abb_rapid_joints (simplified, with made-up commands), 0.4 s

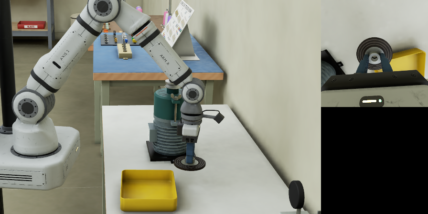R joints 2 31 108 0 41 3, 572 -21 824, 1 0 -100, -9 -100 0, 31. Torso joints 407. Base. Camera 558 -1609 1531, -5 95 -32, 100 7 3
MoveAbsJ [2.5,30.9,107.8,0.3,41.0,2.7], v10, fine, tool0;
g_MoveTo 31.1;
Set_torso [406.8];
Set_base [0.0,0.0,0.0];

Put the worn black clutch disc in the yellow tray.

MoveAbsJ [11.7,22.5,121.4,0.2,36.1,2.3], v300, fine, tool0;
g_MoveTo 20.5;
Set_base [-0.1,0.0,0.0];
